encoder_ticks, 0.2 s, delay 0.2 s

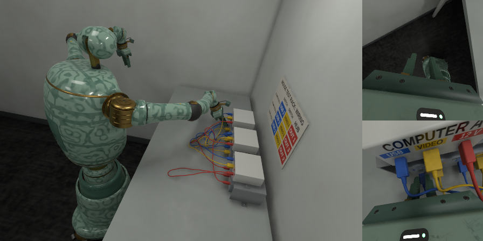R joints 90 23 -96 51 77 -89 117, 714 -328 42, 36 -48 -80, -79 -61 1, 15. L joints 144 75 -114 120 140 -115 82, 426 358 253, 18 0 -98, 1 -100 0, 33. Torso joints 270. Base. Camera -189 -855 793, 56 57 -60, 75 -65 7
3077,2311,959,2632,2922,1040,3374,15,3689,2899,756,3417,3637,742,2985,33,270,0,0,2048

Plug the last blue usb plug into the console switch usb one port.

3076,2302,963,2598,2918,1058,3346,0,3688,2898,755,3416,3637,743,2985,33,271,0,0,2048
